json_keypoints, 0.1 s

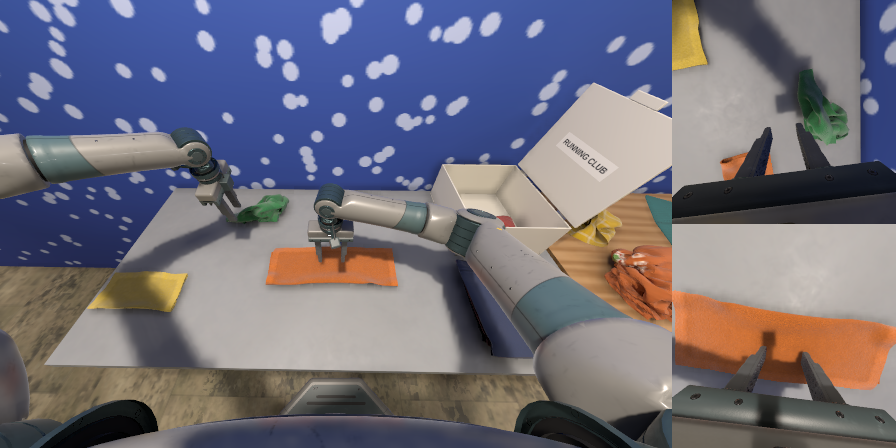R 545 17 48, 0 0 -100, 0 100 0, 64. L 651 338 161, 17 0 -98, 98 -1 17, 44. Base. Head 0 49. Camera 135 2 691, 66 0 -75, 0 -100 0
{"right": {"points": [544.7, 17.0, 168.1, 544.7, -25.3, 48.1, 544.9, 59.2, 48.0]}, "left": {"points": [630.7, 337.9, 279.5, 683.0, 337.3, 166.8, 619.9, 337.9, 155.7]}, "base": [0.0, 0.0, 0.000], "head": [0.002, 0.850]}

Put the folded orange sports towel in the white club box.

{"right": {"points": [544.4, 16.5, 151.9, 544.6, -25.7, 31.9, 544.8, 58.8, 31.9]}, "left": {"points": [630.8, 337.8, 279.5, 683.1, 337.1, 166.8, 619.9, 337.7, 155.7]}, "head": [0.002, 0.849]}
